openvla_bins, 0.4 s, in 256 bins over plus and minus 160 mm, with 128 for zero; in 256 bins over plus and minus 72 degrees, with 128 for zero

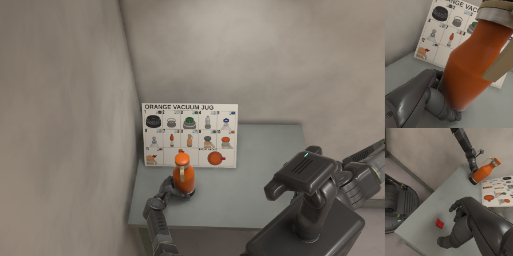R 450 311 1541, 2 67 74, -100 5 -2, 48, tips 15 3 125, 15 89 125, 6 44 75, -10 40 66, -21 39 60. L -41 259 1642, 76 12 64, 42 66 -62, 85, tips 14 2 124, 23 -99 126, 6 -98 125, -10 -43 56, -22 -42 51. Base. Camera 1418, -4 -67 -74

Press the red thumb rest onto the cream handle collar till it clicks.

128 143 144 128 129 130 94 128 133 128 128 123 128 128 128 128 128 128 128 128 128 128 128 128 128 128 128 128 185 129 128 128 128 128 128 128 128 128 128 128 128 128 128 128 128 128 128
